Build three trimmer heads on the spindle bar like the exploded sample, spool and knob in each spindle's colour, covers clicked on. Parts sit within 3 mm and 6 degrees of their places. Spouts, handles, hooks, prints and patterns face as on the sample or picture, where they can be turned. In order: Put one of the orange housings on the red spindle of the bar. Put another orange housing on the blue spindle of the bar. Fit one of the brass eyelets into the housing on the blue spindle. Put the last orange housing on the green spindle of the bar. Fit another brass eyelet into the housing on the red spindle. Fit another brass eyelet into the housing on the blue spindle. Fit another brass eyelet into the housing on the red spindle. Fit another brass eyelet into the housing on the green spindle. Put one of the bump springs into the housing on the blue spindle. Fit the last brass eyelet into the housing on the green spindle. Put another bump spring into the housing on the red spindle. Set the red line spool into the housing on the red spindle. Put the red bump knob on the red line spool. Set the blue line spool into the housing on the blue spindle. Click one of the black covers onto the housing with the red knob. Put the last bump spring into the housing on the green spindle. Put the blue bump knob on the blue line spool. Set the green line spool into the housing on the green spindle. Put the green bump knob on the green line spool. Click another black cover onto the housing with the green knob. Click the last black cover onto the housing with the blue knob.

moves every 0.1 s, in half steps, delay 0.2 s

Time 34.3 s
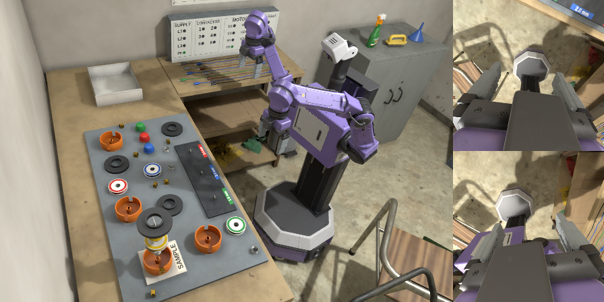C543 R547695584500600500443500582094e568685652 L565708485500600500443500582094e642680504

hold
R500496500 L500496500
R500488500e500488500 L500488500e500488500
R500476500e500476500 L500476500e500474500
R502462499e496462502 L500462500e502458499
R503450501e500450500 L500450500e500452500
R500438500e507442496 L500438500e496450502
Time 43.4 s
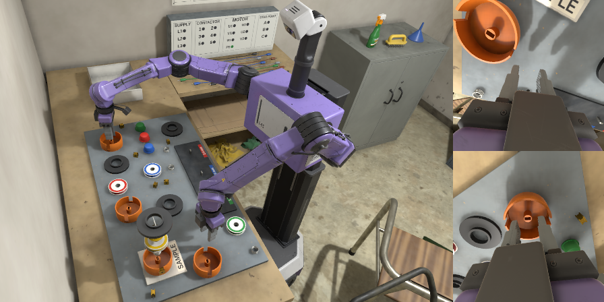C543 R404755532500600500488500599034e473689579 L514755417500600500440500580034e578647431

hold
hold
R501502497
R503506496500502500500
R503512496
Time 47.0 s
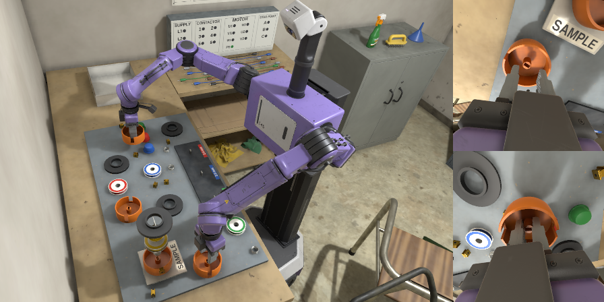C543 R436748528499600500472500596016e481685601 L514754395500600501440500580034e580654422

R656498485501476497500
R654504486501476497500e513512523
R653510487501478497500
R638520490501480497500
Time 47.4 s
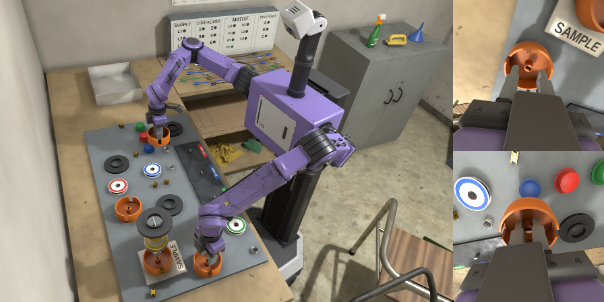C543 R463746526499600500459499591016e484686607 L514755395500600500440500580034e580654422

R620526489499482498500
R580532492
R547532495499494498500
R518522499
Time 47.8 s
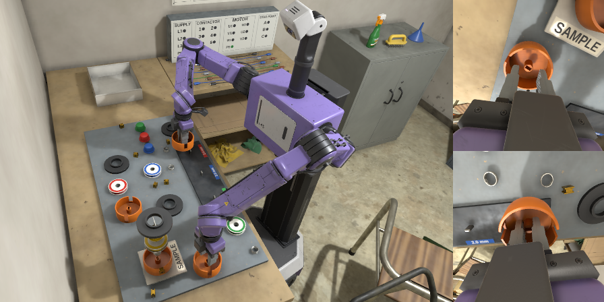C543 R487750524500600500448499586016e484687607 L514755395500600500440500580034e580654422

hold
hold
hold
R502500499
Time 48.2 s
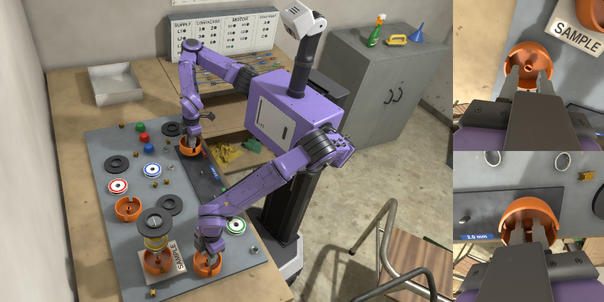C543 R490753524500600500447500585016e484687606 L514755395500600500440500580034e580654422

R500500500500498500500 L500502500
R500504500 L500506500
R500508500 L501510502
R502512499 L501512502
R502514499 L501514502
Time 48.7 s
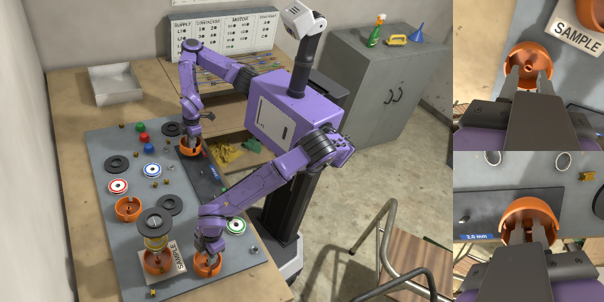C543 R490754524500600500446500584016e484688606 L514755395500600500440500580034e579655422

R500514500 L500514500
R500514500 L500514500
R500514500 L500512500
R501514502 L500512500
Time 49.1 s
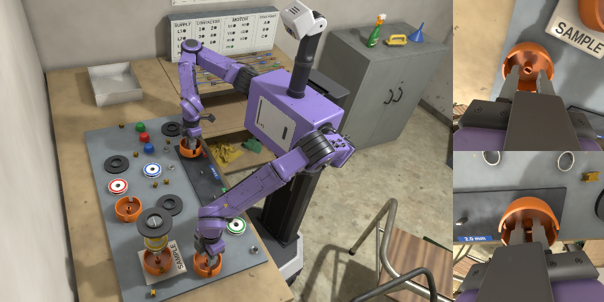C543 R490756523500600500446500584016e483688606 L514758395500600500440500580034e579656422

R500512500 L500514500
R500512500 L500514500
R502514499 L502514499
R500514500 L502514499
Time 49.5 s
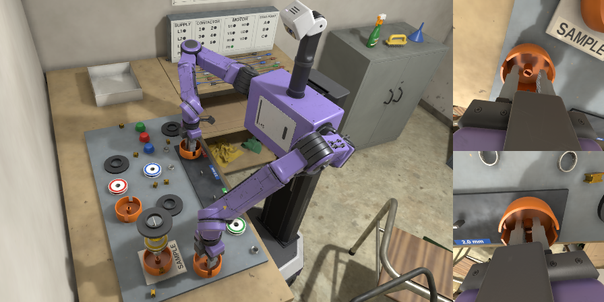C543 R490759524500600500446500584016e483689606 L514760396500600500440500580034e578657421

L500514500
L500512500
L500508500
hold
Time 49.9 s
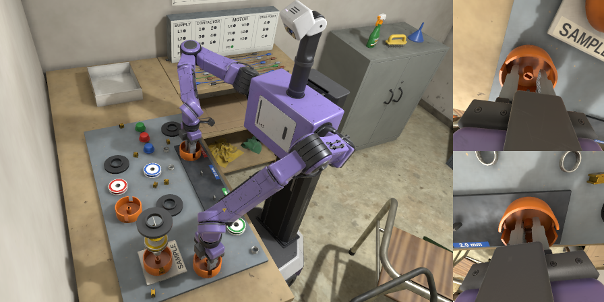C543 R490761523500600500446500584016e483689605 L514763395500600500440500580034e577658421

hold
L500500500500500500466
hold
hold
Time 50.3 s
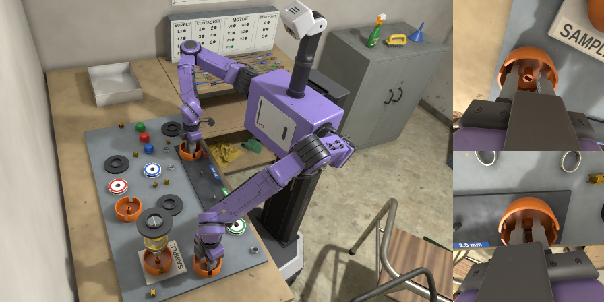C543 R490761523500600500446500584016e483689605 L514764395500600500440500580034e577659421

hold
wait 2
R500500500500498500512 L501482502
R500498500 L500464512
R501486502 L496442546500498500500
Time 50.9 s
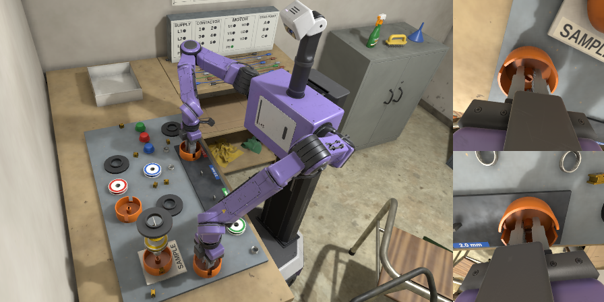C543 R490761523500600500446500584022e483689605 L514763395500600500440500580017e577658421

R501468502 L491434587500494500500e510444543
R497448504 L485438627499492498500e503438563
R488436507 L485450650499490498500
R458440519 L482464663500490500500
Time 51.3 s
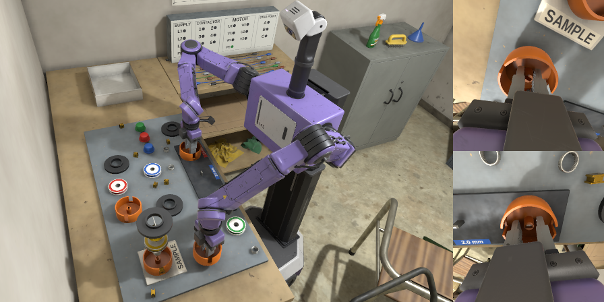C543 R490755524500600500446500584028e484688606 L513752411500600499437500578017e579649428

R431454531500498500500 L486476656502490499500e487462576
R439474529 L490486610502492499500e497486524
R466488517 L495494557e513512465
Le524532423
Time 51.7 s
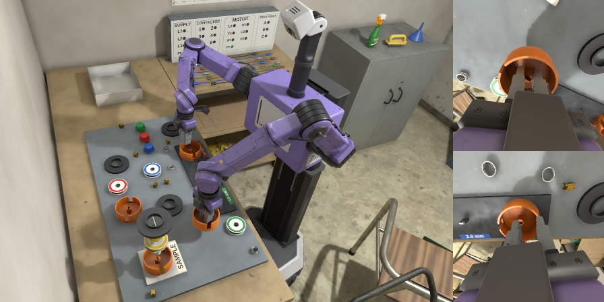C543 R481747528500600500445501583028e487688611 L510748434501600499434501575017e577642441

Le526546410
Le526554410
Le523562414
R497502506 L498500505e521566422
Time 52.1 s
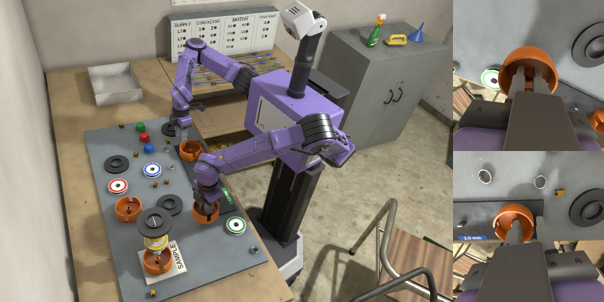C543 R480747528500600500445500583028e487689612 L510748436501600500433500574017e581649426

R460498519500498500500 L493498545500496500500e499544464
R414492538500494500500 L489494600500494500500e471510514
R373490556500492500500 L485494647500492500500e448482558
R358496569500492500500 L482494670500490500500e436476579
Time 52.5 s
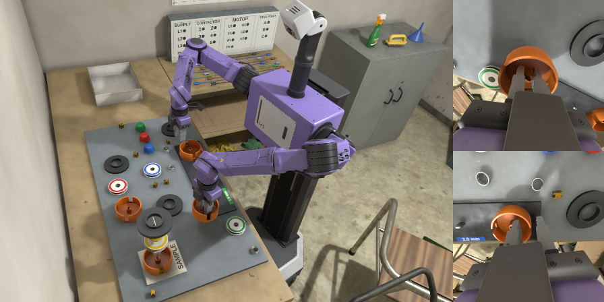C543 R474746530500600500444500583028e489690614 L509747442500600500432500573017e581657419

R354502571500494500500 L481502673500488500500e435480589
R357506568501494502500 L483508667501488502500e434488596
R357510563501494502500 L486518654503490501500e438500594
R358514565501492502500 L488526639503492501500e442514585
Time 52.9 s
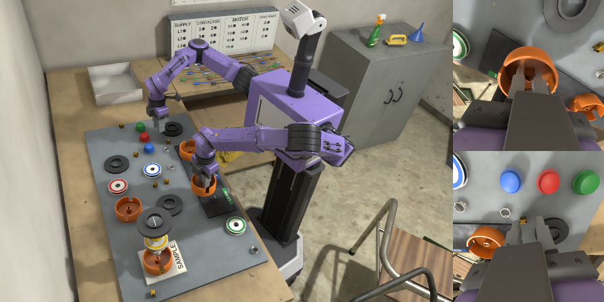C543 R449746543501600500440501580028e490691615 L506747472500600499427501568017e570653434

R358522565501492502500 L490532602e452524558
R359528564 L494534563501496502500e466524534
R372538557500494504500 L496526525
R391546546500494504500
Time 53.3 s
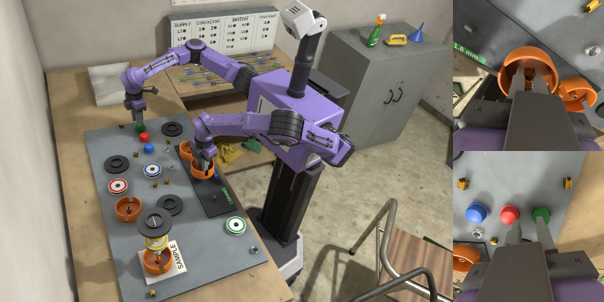C543 R421751555502600500437501577028e486689610 L504753493500600499424501565017e561656446

R426548532e477512462
R458542519
R483528507
R494514501
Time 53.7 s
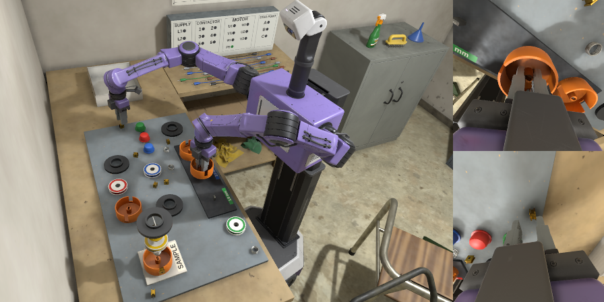C543 R409758561501600500435501576028e481690602 L504754493500600500424500565017e560657446

hold
L502500499
hold
hold
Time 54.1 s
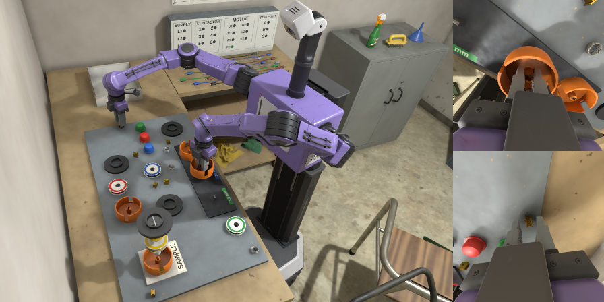C543 R408760561500600500435500576028e481691602 L504754493500600500424500565017e560657446

R501502502 L500502500
R503506501 L500508500
R503512501 L502512499
R503514501 L502514499
R500514500 L500512500
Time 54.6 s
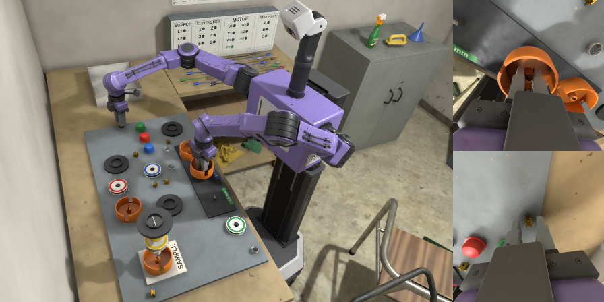C543 R409760561500600500435500576028e481691602 L504755493500600500424500565017e560658447

R500512500 L500512500
R500510500 L500512500
R500510500 L502512499
R500508500 L502512499
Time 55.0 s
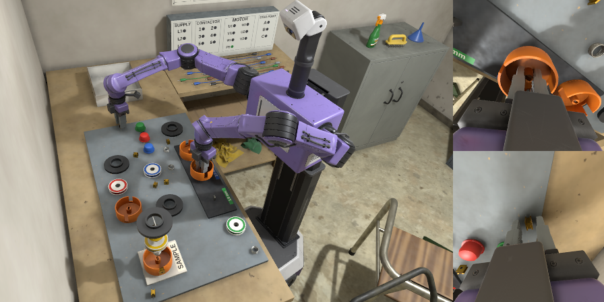C543 R409763561500600500435500576028e480691602 L504758493500600500424500565017e559658447

R500506500500500500471 L500512500
L500512500
L500512500
hold
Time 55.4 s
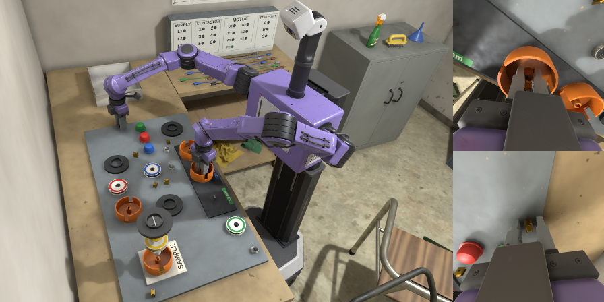C543 R409764561500600500435500576011e480692601 L504760493500600500424500565017e558659447

L500504500
hold
hold
R504482498 L500500500500498500512
R511462494 L500498500
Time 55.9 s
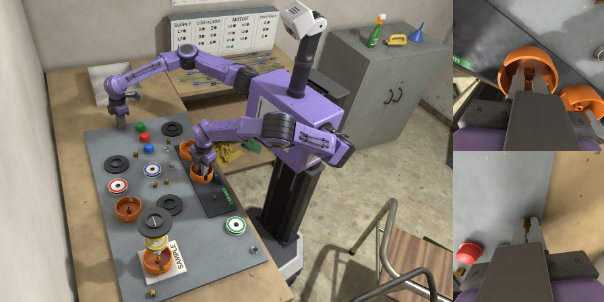C543 R409764561500600500435500576011e480692601 L504761493500600500424500565017e558660448

R537438473 L502484499
R570426448 L502466499
R602432421 L502448495
R624446406 L498444488e518480483
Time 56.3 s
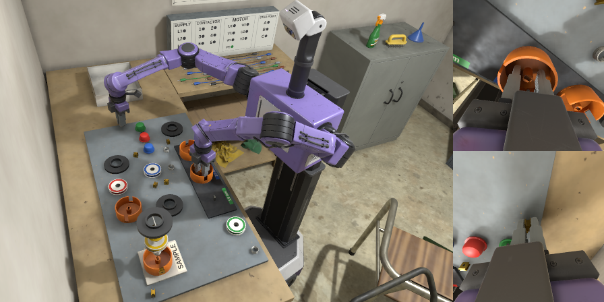C543 R412758559500600500435500576011e483689605 L504760493500600500423500564029e559658448

R635466396e510498515 L488452454e520490466
R638478394 L477468417e519504448
R639490391 L465484375
R638496394 L462496352
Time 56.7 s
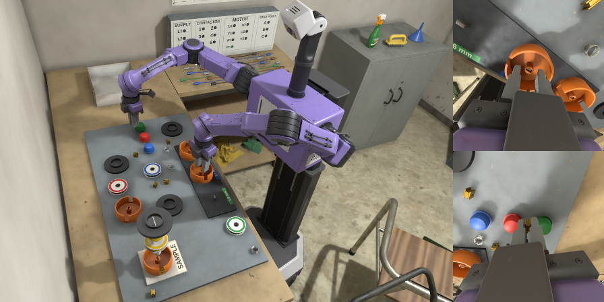C543 R433748543499600500435499576011e485688608 L503751489500600500423500564029e563656442

R632502400 L463504349e519530435
R620504411 L468508363e515534444
R592506431 L473508396
R563506454 L482508430
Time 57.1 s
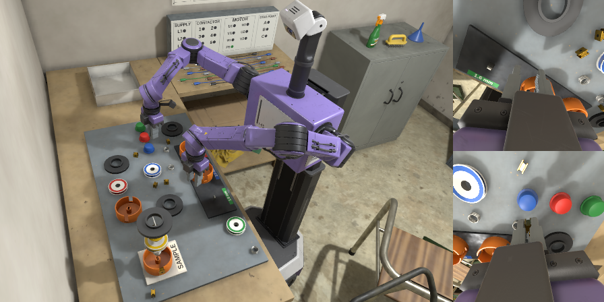C543 R456748524499600500435499576011e482685603 L496750464500600500423500564029e566661431

R533504477 L491506466
R516502491 L496502489
hold
R502500499
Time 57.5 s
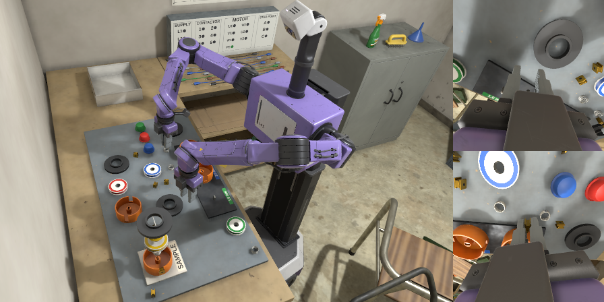C543 R467749517500600500435500576011e480683599 L493751452500600500424500564029e567663428

hold
hold
hold
B500500496
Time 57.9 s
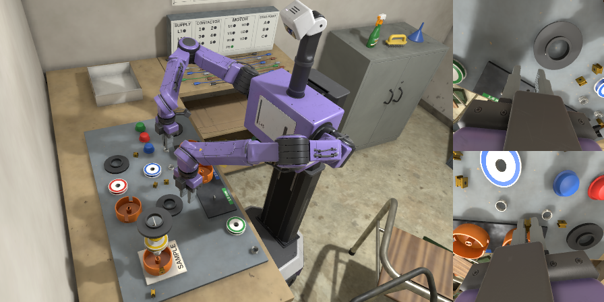C543 R467749516500600500435500576011e480683599 L493751452500600500423500564029e567663428

B500500485
B500500468
R499500503 L499500503 B500500452
R498500505 L498500505499502498500 B500500439
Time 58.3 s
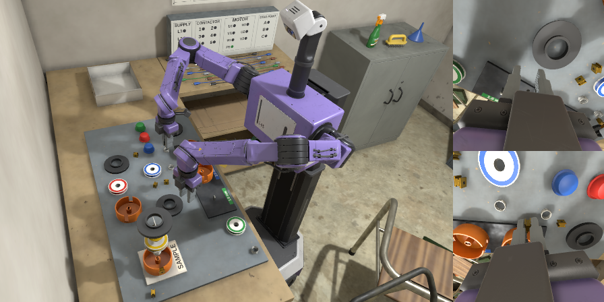C543 R467749519500600500437500577011e483683603 L491751454500600500425500566029e563663429

B500500431
R500500504 B499500428
B499500429
B499500434
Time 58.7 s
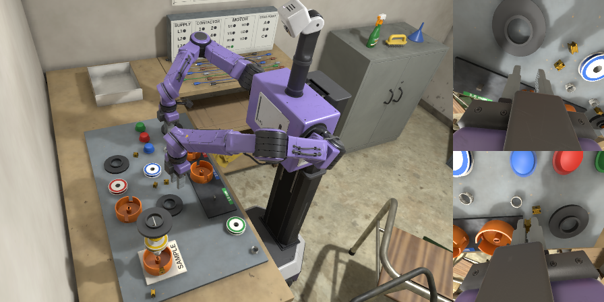C543 R467749543500600500451500587011e499683623 L480751474500600500439500579029e544663437

B500500443
B499500457
R500500496 B499500472
hold
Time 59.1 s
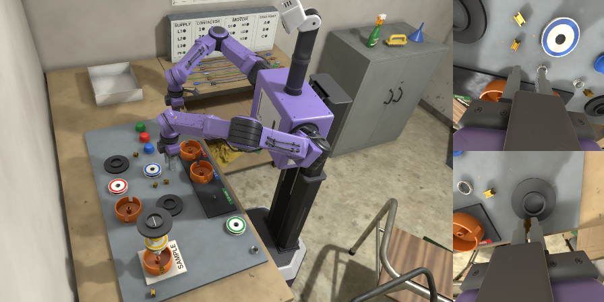C543 R472749566500600500468500595011e517683638 L472751496500600499454501589029e530663447

R501498493 L502498495
hold
hold
hold
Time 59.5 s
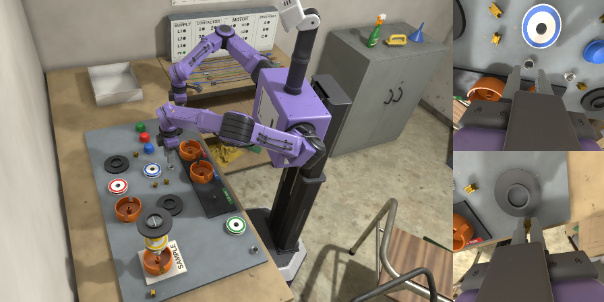C543 R473749570500600500471500596011e519683639 L471751500500600500457501590029e528663448

hold
R504486491 L496488493500502500500
R510474476 L491476480500506500500
R524466439500496500500 L474470448500514500500
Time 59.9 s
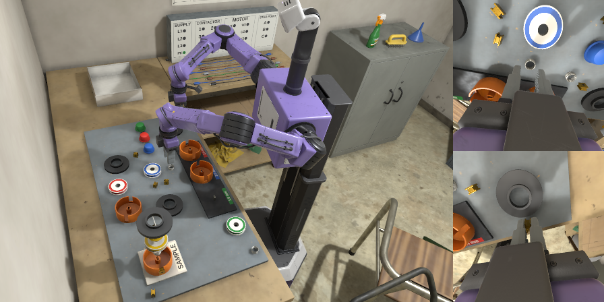C543 R473749569500600500471500596011e518683639 L471751500500600500457501590029e529663448

R540466403500494500500 L458472416500522500505
R553474368500492500500e439456419 L440480387500528500500e505528447
R558482352500492500500e433458400 L433488370500532500500e502540446
R562494343499492498500e434462384 L430498365500534500500
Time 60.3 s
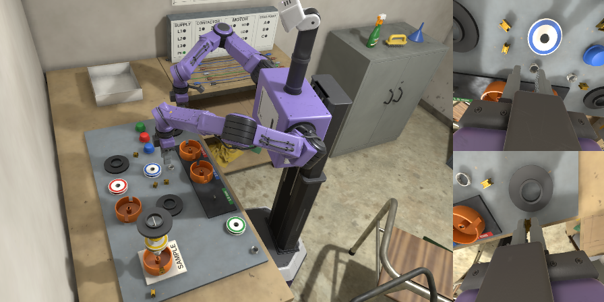C543 R478743558500600500469500595011e512676631 L466746490500600500465501594034e530664442

R563500344499492498500e439466369 L430504365500536500500
R563508344497492499500e448474360 L431512367500536500500
R562514347497492499500e458484357 L431518371501536502500
R558524356497492499500e468498360 L436528380499532503500
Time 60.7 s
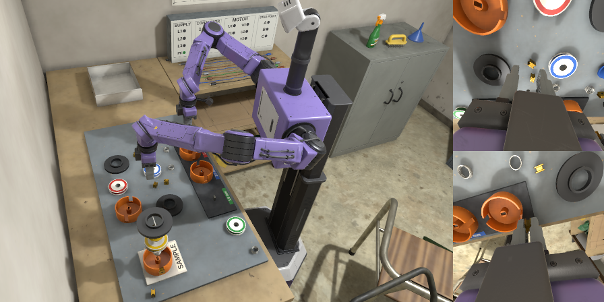C543 R488742531500600501464499593011e501670608 L454746467501600500486500599034e529674435

R550532374498492501500e479508375 L446536397499528503500
R535538414e486518412 L462540432498518501500
R520534453 L479536466498510501500
R508524482 L491524491
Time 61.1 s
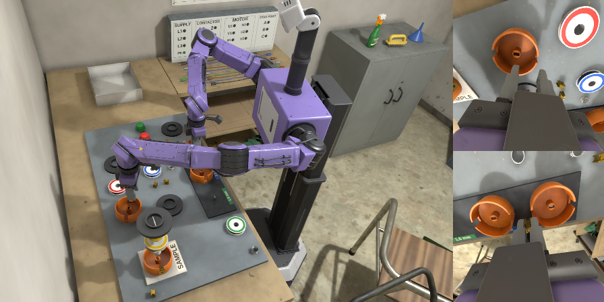C543 R499747505500600501459499591011e496670586 L442752444500600501506499600034e525685437

R503512496497500499500
hold
hold
hold
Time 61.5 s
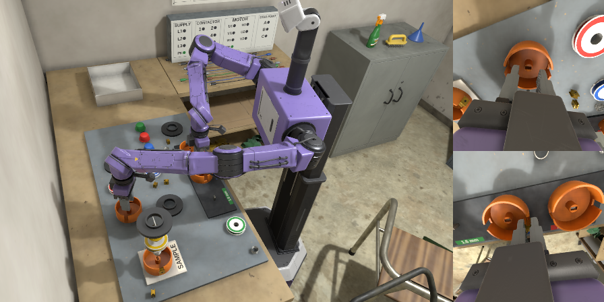C543 R500750503500600500459500591011e496672583 L441755443500600500508500600034e524688439

L500502500
R497502499 L501506502
R499504498500498500500 L501510502
R499508498 L500514500
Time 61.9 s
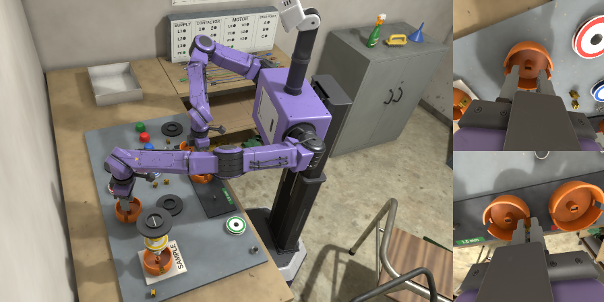C543 R500750503500600500459500591011e496672583 L441755443500600500508500600034e524688439

R499510498 L500514500
R500512500 L500514500
R500512500 L501514502
R501514502 L500514500
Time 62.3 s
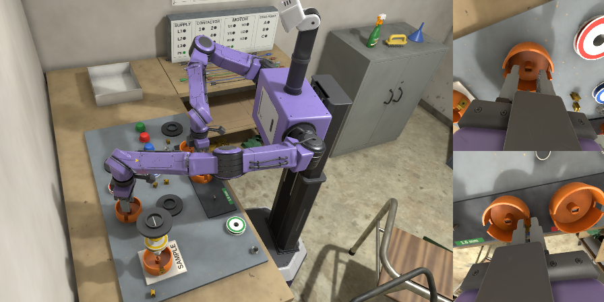C543 R499752503500600500458500591011e495673583 L441757443500600500508500600034e524689439

R500514500 L500514500
R500514500 L500512500
R500512500 L500512500
R500510500 L500512500
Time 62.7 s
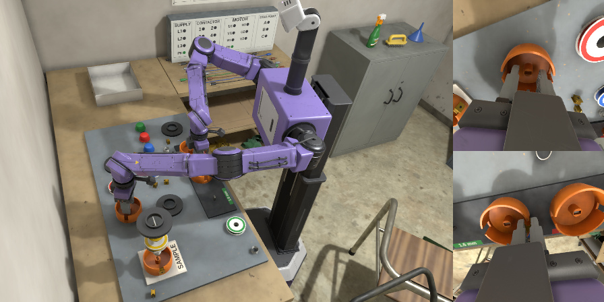C543 R499754503500600500458500591011e495674582 L441760443500600500508500600034e524690439

R502510499 L500514500
R502512499 L500514500
R500512500 L500512500
R500512500
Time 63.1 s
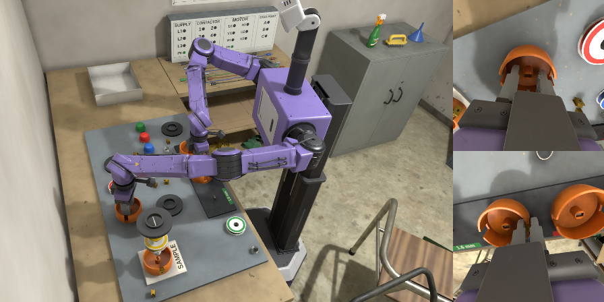C543 R499756503500600500458500591011e495674582 L441762443500600500508500600034e524692440

R500510500e497512499
hold
hold
hold
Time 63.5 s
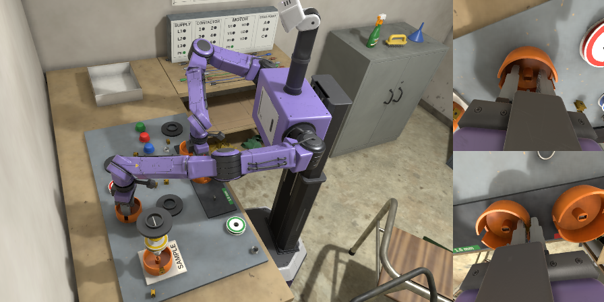C543 R500758502500600500458500591011e494676582 L441764443500600500508500600034e524692440

L502500499500500500466
hold
hold
hold
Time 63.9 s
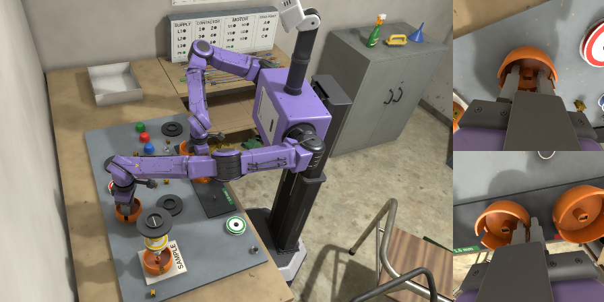C543 R500759502500600500458500591011e494676582 L441763443500600500508500600017e524692439

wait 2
R500500500500500500510 L503484501
R500498500500500500509 L508466502
R501486502 L534446508500496500500
R501470502 L564438517500490500500
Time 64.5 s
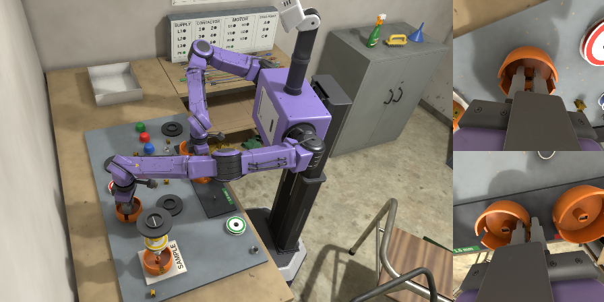C543 R499759502500600500458500591020e494676582 L442761443500600500507500600017e524690438

R495454503500502500500 L602440524500484500500e570408407
R483444502500504500500 L631448531502480499500e585414405
R448448510500512500500 L650462536502478499500e593424412
R409460518500520500508e502496524 L656472539501478497500e595434427
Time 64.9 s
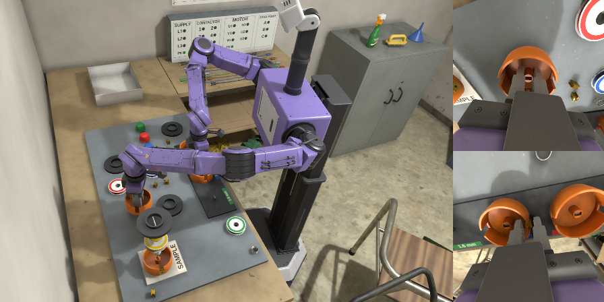C543 R498752503500600500459500591020e495672583 L456751447499600499500501600017e535675424

R373478527500528500500e496510523 L657482541501478497500e592446440
R354490530500532500500e494518515 L657490541501476497500e591456450
R345502533501534502500e492524502 L659498540501476497500e588466456
R345508533501534502500e491530489 L661504539501476497500e583474461
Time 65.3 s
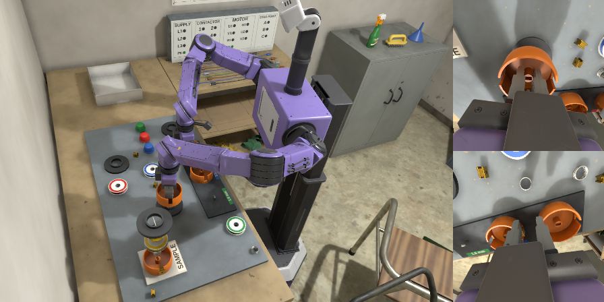C543 R479746507501600500473500596028e495673587 L484747454498600499486500599017e552664412

R346518532501534502500e489536476 L651512538501478497500e573486467
R348526531501534502500e490544462 L635522533501480497500
R357538531501532502500e491552450 L599530526501486497500
R372550525499528503500 L561534515501492497500
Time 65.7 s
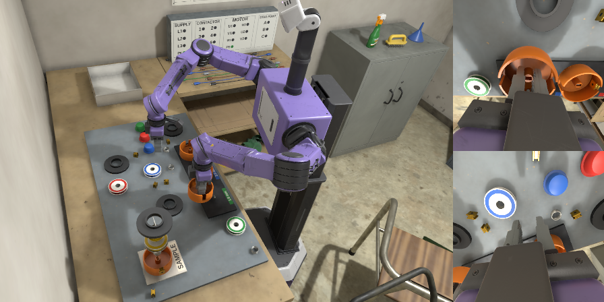C543 R452749512501600500494500600028e494679583 L510749460499600500473500596017e565661406

R408552519499520503500 L526526506
R446550509499512503500 L510516501
R479534503 L503504501500498500500
hold
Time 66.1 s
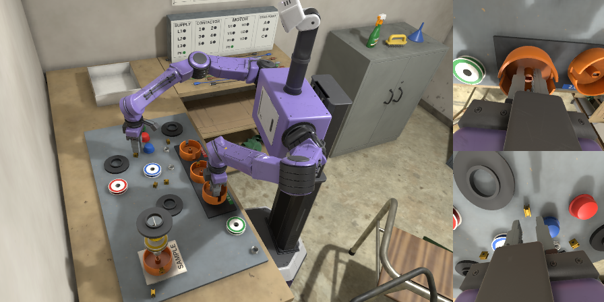C543 R434757516501600500508500600028e493688574 L518754462500600500469500595017e567662404

R500506500
hold
hold
R500500500
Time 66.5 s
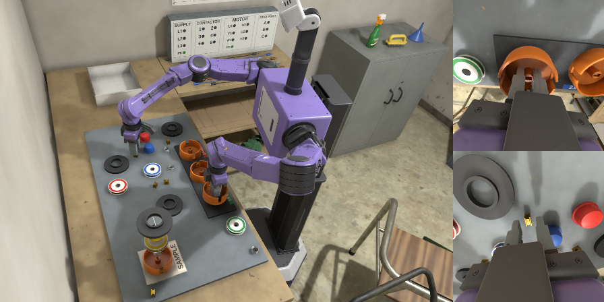C543 R434759516500600500508500600028e493689574 L518754462500600500468500595017e567662404

R500502500 L500504500
R501506497500498500500 L501508502
R501512497 L501512502
R501514497 L500512500
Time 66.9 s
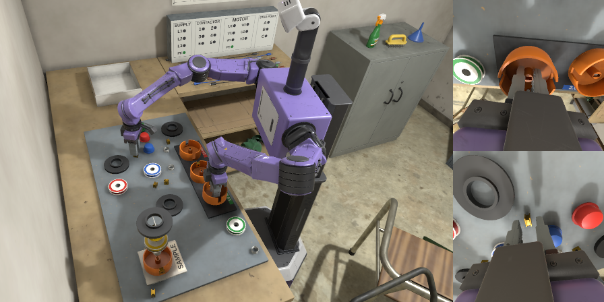C543 R433760516500600500508500600028e493690574 L518755462500600500468500595017e566662404

R500514500 L500512500
R500512500 L500512500
R500512500 L500512500
R500514500 L500512500
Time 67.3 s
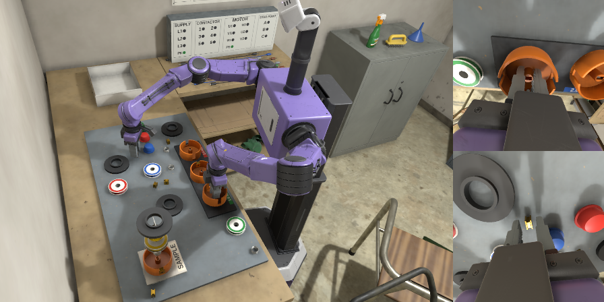C543 R433762516500600500507500600028e493691573 L518757462500600500468500595017e565663405

L500512500
R501506502500500500472 L500510500
L500510500
L501510502
